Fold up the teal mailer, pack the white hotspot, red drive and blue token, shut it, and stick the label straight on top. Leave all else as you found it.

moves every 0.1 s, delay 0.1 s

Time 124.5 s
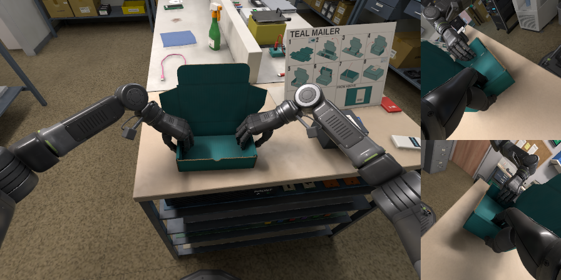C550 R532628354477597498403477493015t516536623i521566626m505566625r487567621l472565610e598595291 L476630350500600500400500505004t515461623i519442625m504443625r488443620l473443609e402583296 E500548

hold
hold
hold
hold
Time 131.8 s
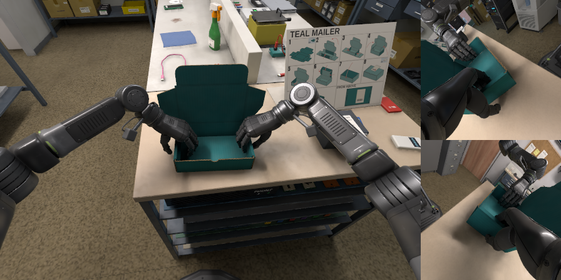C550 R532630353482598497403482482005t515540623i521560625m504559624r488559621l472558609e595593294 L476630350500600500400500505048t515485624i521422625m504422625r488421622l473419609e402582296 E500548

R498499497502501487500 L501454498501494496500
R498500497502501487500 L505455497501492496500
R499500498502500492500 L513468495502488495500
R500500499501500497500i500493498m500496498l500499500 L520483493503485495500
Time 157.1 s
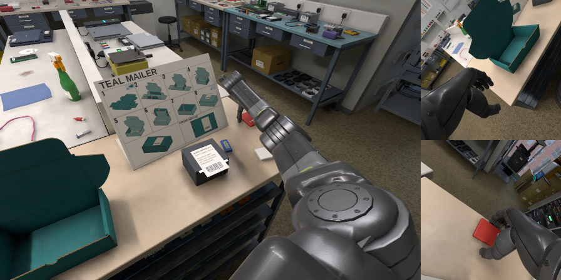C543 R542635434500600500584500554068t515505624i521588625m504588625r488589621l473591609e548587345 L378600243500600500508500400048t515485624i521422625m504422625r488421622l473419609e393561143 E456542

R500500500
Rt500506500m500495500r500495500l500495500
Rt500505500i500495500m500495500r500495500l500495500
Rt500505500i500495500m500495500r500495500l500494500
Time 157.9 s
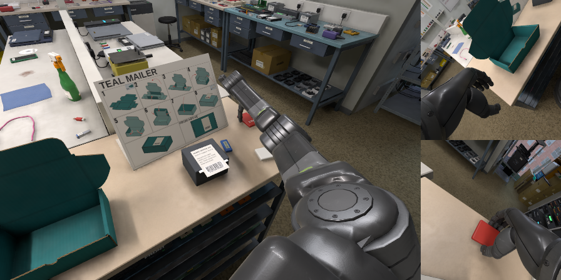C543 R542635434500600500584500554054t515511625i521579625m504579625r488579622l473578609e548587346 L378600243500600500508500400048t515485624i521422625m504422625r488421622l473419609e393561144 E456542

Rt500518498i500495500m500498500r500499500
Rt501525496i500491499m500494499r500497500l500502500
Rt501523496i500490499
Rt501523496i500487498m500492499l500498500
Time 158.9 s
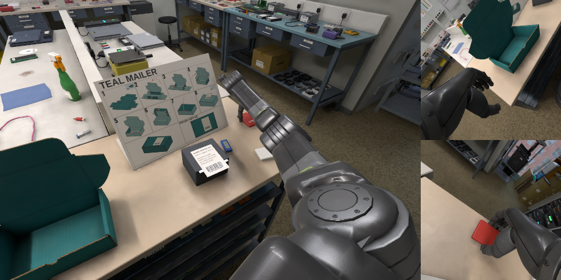C543 R542632434500600500584500554051t516514625i521579625m503579625r487579621l473576609e549585346 L378600243500600500508500400048t515485624i521422625m504422625r488421622l473419609e393561143 E456542

R498448496500499500500e510483505
R488448488500497500500
R476457479500495500500
R465472471500493500500
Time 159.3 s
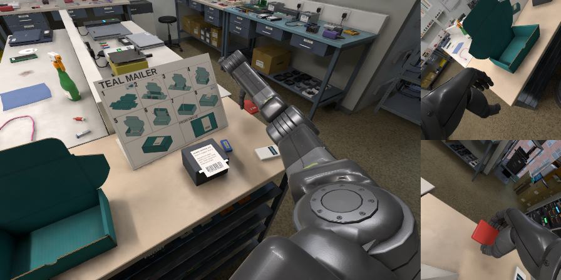C543 R539613431500600500583500556051t516514625i521579625m503579625r487579621l473576609e553581347 L378600243500600500508500400048t515485624i521422625m504422625r488421622l473419609e393561143 E456542

R459483466499492500500t499523495
R455491463499491500500
R454492463499491501500
R455492464500491501500e499499501
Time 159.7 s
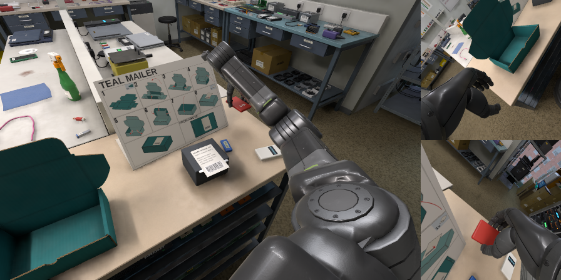C543 R523606418500600501576499565051t515514624i521579625m503579625r487579621l473576609e553585345 L378600243500600500508500400048t515485624i521422625m504422625r488421622l473419609e393561143 E456542

R455491464500490501500e507479506
R456492464500490500500e508465510
R458493465499491500500e501464510
R472496476e497477507
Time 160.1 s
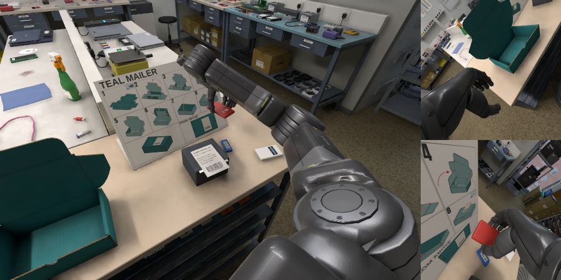C543 R502603402500600501565499576051t515514624i521579625m503579625r487579621l473575609e554575348 L378600243500600500508500400048t515485624i521422625m504422625r488421622l473419609e393561144 E456542

R488498489
hold
hold
hold
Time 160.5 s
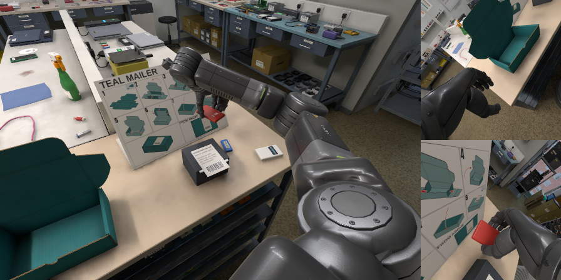C543 R500602399500600501564499577051t515514624i521579625m503579625r487579621l473575609e554572349 L378600243500600500508500400048t515485624i521422625m504422625r488421622l473419609e393561144 E456542

hold
hold
R501499500
hold
hold
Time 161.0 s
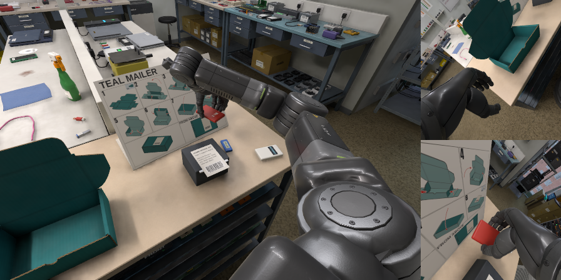C543 R500603399500600500564500577051t515514624i521579625m503579625r487579621l473575609e554572349 L378600243500600500508500400048t515485624i521422625m504422625r488421622l473419609e393561143 E456542

hold
B499503498
B494512490
R500498498 B488526479
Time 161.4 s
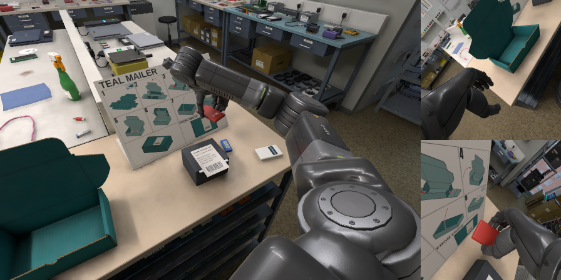C543 R500603399500600500564500577051t515514624i521579625m503579625r487579621l473575609e554572347 L378600243500600500508500400048t515485624i521422625m504422625r488421622l473419609e392561142 E456542

B482540468
B477549462
B475554458
B476553459
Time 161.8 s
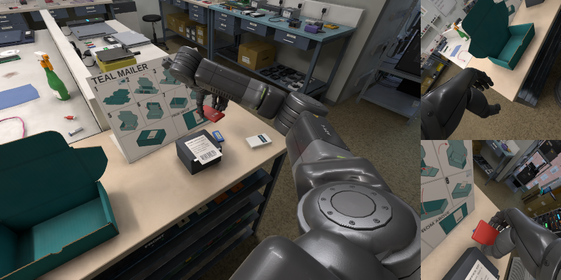C543 R499602398500600500564500577051t515514624i521579625m503579625r487579621l473575609e555572345 L377600242500600500508500400048t515485624i521422625m504422625r488421622l473419609e391560141 E456542

B479547462
B483537470
B490523481
B496510492
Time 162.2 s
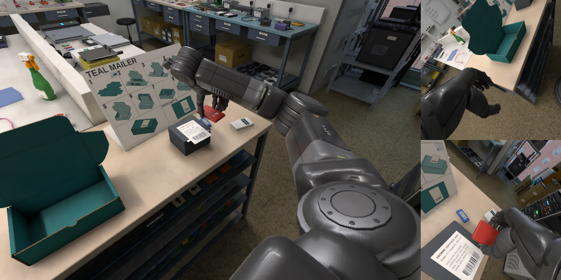C543 R500602399500600501564499577051t515514624i521579625m503579625r487579621l473575609e555573350 L378600244500600501508501400048t515485624i521422625m504422625r488421622l473419609e393561145 E456542

hold
hold
hold
hold
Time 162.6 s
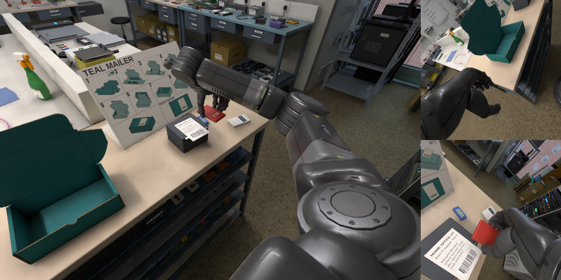C543 R500603399500600500564500576051t515514624i521579625m503579625r487579621l473575609e554572348 L378600243500600500508500400048t515485624i521422625m504422625r488421622l473419609e393561143 E456542

hold
hold
hold
hold
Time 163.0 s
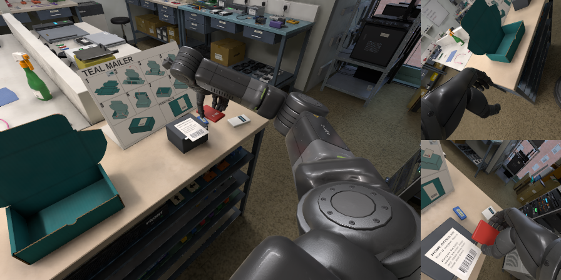C543 R500602399500600500564500577051t515514624i521579625m503579625r487579621l473575609e554572349 L378600243500600500508500400048t515485624i521422625m504422625r488421622l473419609e393561144 E456542

hold
E510500
E534500
Rt499523496m501492498r501497500 E568500
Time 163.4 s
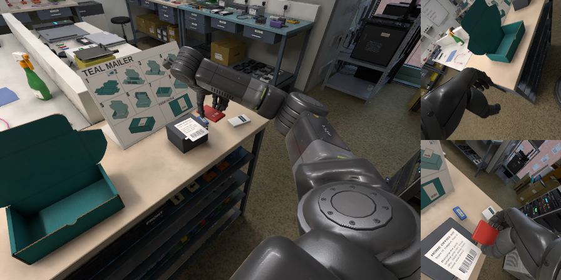C543 R503602399500600500566500575051t515514624i521579625m503579625r487579621l473575609e556572348 L378600246500600500506500400048t515485624i521422625m504422625r488421622l473419609e391561145 E457542

E601500
E623500
E630500
E621500
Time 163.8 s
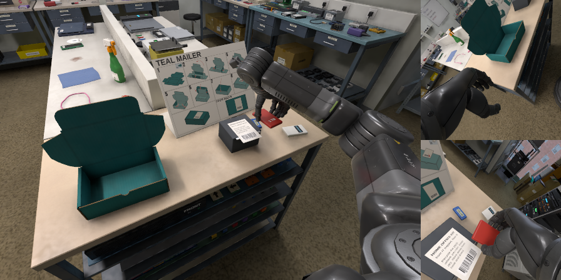C543 R570602384500600500590500543051t514513624i521579625m504579625r488580622l473575609e599572316 L395600293500600500466500406048t515485624i521422625m504422625r488421622l473419609e367561196 E480542

E596500
E560500
hold
hold
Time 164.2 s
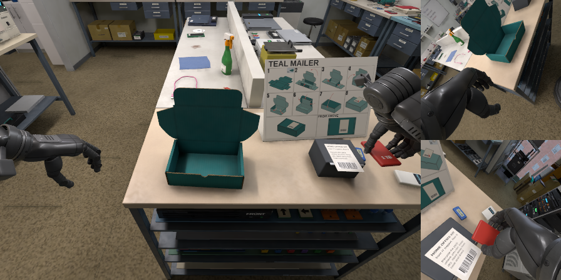C543 R624602346500600500600500505051t514513624i521579625m504579625r488580622l473575609e625572272 L427600329500600500433500426048t515485624i521422625m504422625r488421622l473419609e365561249 E503542

hold
Rt501523496r500497500
hold
hold
R479500503500497500500e498493506
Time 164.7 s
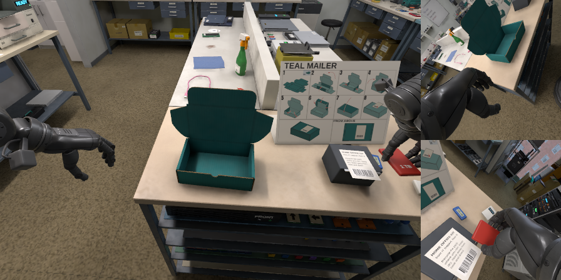C543 R626602343500600500600500503051t515513624i521579625m504579625r488580622l473575609e626572269 L430600330500600500431500427048t515485624i521422625m504422625r488421622l473419609e365561252 E504542

R457501506500493500500e495487513
R444502508500491500500e492485518
R445502508500491500500e489486521
R446502508500491500500e486488523
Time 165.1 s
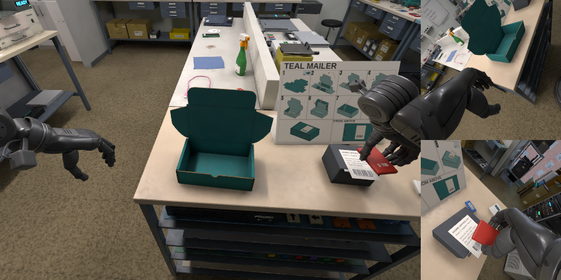C543 R608603346500600500599499514051t515513624i521579625m504579625r488580622l473575609e623567276 L430600330500600500431500427048t515485624i521422625m504422625r488421622l473419609e366561252 E504542

R446502508500491500500e483492524
R447503507500491501500e480494525
R447503507500491501500t502523496e478492526
R446502507500491501500e476490526
